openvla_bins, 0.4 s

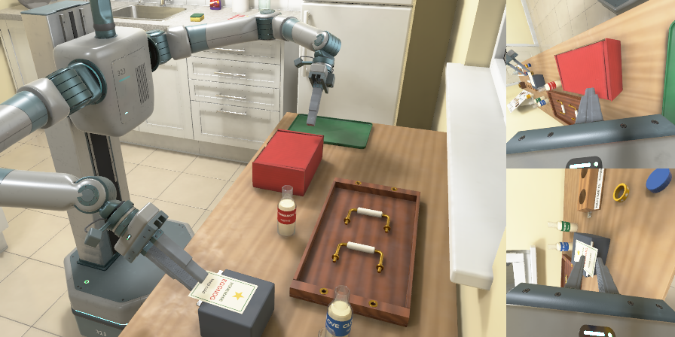R -112 217 870, 76 64 1, -52 60 61, 27. L 181 -147 1390, -21 97 -13, 28 19 94, 0. Base. Camera 714, -1 -86 -50

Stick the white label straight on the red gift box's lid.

130 124 125 127 128 129 0 128 128 128 128 128 128 0 128 128 128
